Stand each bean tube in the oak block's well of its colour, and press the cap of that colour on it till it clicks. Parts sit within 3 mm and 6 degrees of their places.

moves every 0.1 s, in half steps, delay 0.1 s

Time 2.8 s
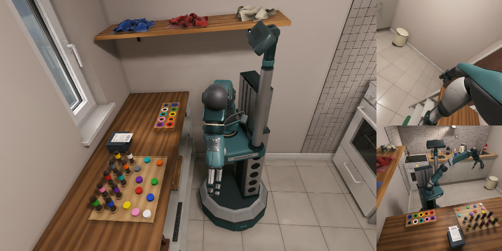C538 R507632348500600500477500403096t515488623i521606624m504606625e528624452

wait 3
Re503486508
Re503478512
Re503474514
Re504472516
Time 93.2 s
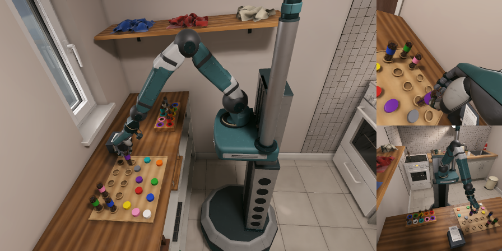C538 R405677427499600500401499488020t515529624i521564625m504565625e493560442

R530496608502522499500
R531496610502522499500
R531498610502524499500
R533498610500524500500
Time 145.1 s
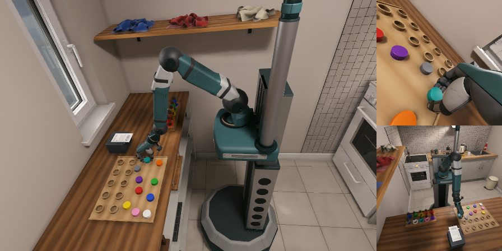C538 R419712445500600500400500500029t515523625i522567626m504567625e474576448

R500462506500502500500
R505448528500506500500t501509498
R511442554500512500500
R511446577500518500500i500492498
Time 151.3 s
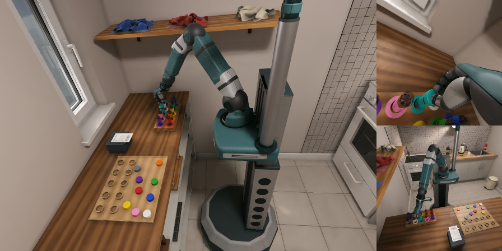C538 R434684545500600500428499570006t516539622i521559624m504561624e500566487

Rt504528485i499482491m500489495
Rt499488505i500507503m500505503
Rt500487505i500505503m500506504
R500506500t499485505i500506503m500506504
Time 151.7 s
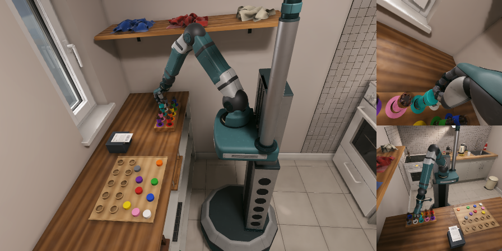C538 R434684545500600500428499570000t515548619i522556623m504554622e500566487

R500512500i500502501m500502501
R500514500t500496501
R502520499
R502524499
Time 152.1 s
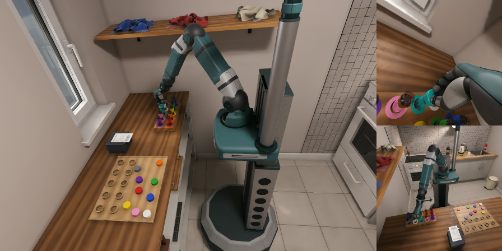C538 R434685545499600501428499570010t515535624i521560625m504560625e499567487

R502530499
R502532499t500497502m500501501
R502532499m500502501
R503534501i499502501
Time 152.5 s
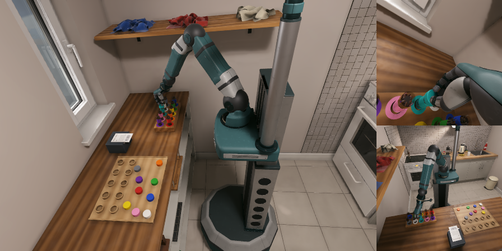C538 R434686545499600501428498570010t515534624i521559625m504559624e499567487

Rt501497501m500502501
Rt501496501
Ri500503500m500502501
R503532501t501490501i500509500m500508501
R503514501t501477500i500522500m500516501
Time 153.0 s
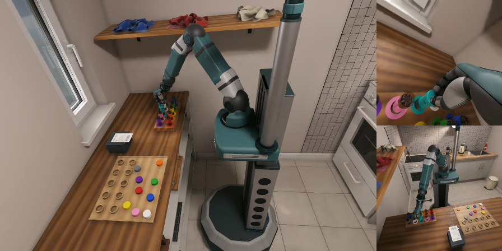C538 R434686545499600501428499570010t515534624i521560625m504560625e499567487

R503494497t501474500m500520501
R503466486500498500500t501477499i500508500m500515500
R503440471500496500500t500496500m500504500
R502452441500492500500t499505500i501497500m500498500
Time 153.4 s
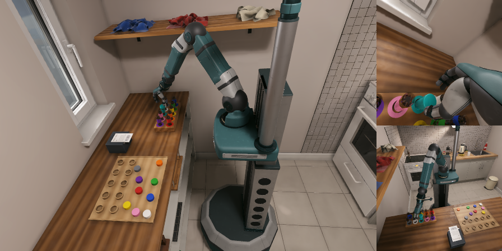C538 R434681543500600500427500569055t516509624i521579625m504579625e501565485

R501478416500486500500t499509500
R499500401500484500500
R500514392500482500500t500503500
R500524388500480500500
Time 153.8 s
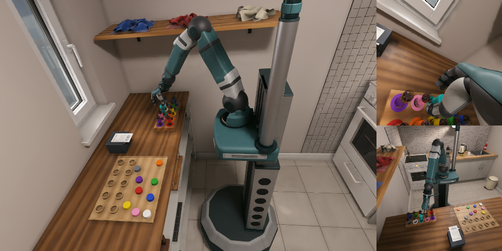C538 R435677524500600500421500561045t515517624i522576625m504577625e505558475

R500528388500480500500
R499528389497478499500
R499528389497478499500
R499528389498476501500
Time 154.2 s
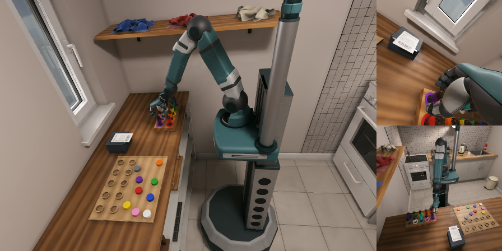C538 R436683500500600501412500547044t515517624i522576625m504576625e505556468

R500528386500474500500
R500528386500474500500
R498528387498474501500
R498528387498472501500
